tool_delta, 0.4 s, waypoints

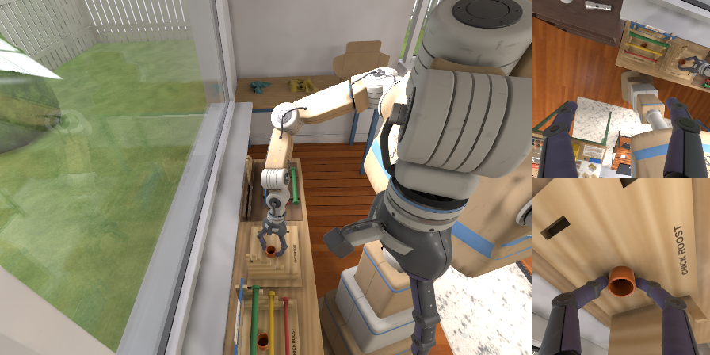R -19 887 581, -13 97 -22, 86 0 -51, 38, tips 0 -27 146, 0 28 147. L 130 339 166, 0 100 0, -30 0 95, 126, tips 0 75 146, 0 -74 147. Base. Camera 1800, -3 67 75, 100 4 0

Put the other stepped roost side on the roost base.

R500500500500500500511t500494500i500505500 L500500500 B500500500
